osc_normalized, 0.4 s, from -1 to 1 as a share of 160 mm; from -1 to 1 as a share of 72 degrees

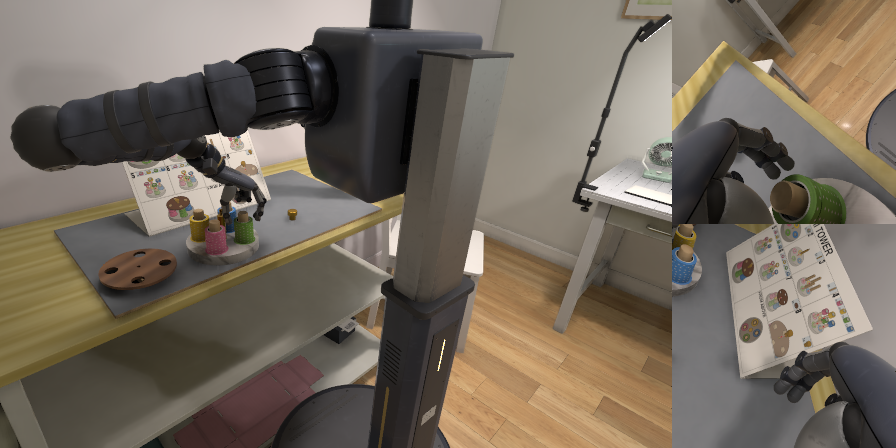R 495 -197 248, 0 0 -100, 52 86 0, 54, tips 15 12 125, 24 81 125, 7 82 126, -10 40 66, -22 40 59. L 348 146 97, 0 0 -100, 19 98 0, 54, tips 15 -12 125, 24 -81 125, 7 -81 126, -10 -41 63, -22 -40 56. Base. Camera -491 569 550, 67 -59 -45, -64 -77 4

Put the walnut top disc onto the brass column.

[0.000, 0.000, 0.000, 0.000, 0.000, 0.000, -0.13, 0.000, 0.000, 0.000, 0.000, 0.000, 0.000, 0.000, 0.000, 0.000, 0.000, 0.000, 0.000, 0.000, 0.000, 0.000, 0.001, 0.000, 0.232, 0.000, 0.000, 0.000, -0.13, 0.000, 0.000, 0.000, 0.000, 0.000, 0.000, 0.000, 0.000, 0.000, 0.000, 0.000, 0.008, 0.005, 0.001, 0.013, 0.000, 0.000, 0.000]
